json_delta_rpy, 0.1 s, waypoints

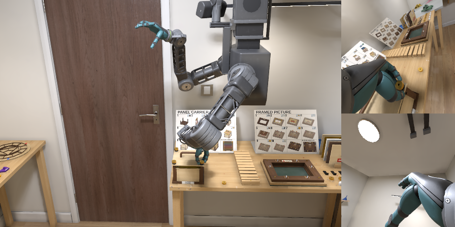R 503 91 834, 53 77 -34, 48 6 88, 96, tips 15 -12 123, 21 106 124, 4 106 125, -13 107 122. L 227 100 148, 1 0 -100, 68 73 1, 27, tips 15 -26 124, 24 -68 125, 6 -68 125, -10 -41 60. Base. Camera 210 1599 992, 11 -93 -35, -99 -11 -3

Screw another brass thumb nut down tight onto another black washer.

{"right": {"position": {"x": 0.1, "y": 0.0, "z": 0.7}, "rotation": {"roll": -0.1, "pitch": -0.5, "yaw": -0.4}, "thumb": {"thumb_x": -0.1, "thumb_y": 0.1, "thumb_z": 0.0}}, "left": {"position": {"x": -2.3, "y": -1.1, "z": -0.7}, "rotation": {"roll": -0.6, "pitch": 0.3, "yaw": 24.7}, "thumb": {"thumb_x": 0.2, "thumb_y": 0.2, "thumb_z": 0.0}, "index": {"index_x": 0.0, "index_y": 0.5, "index_z": 0.0}, "middle": {"middle_x": 0.0, "middle_y": 0.5, "middle_z": 0.7}, "ring": {"ring_x": -0.1, "ring_y": -0.2, "ring_z": 0.4}}, "base": {"forward": 0.1, "left": 0.0, "turn_left": 0.0}}
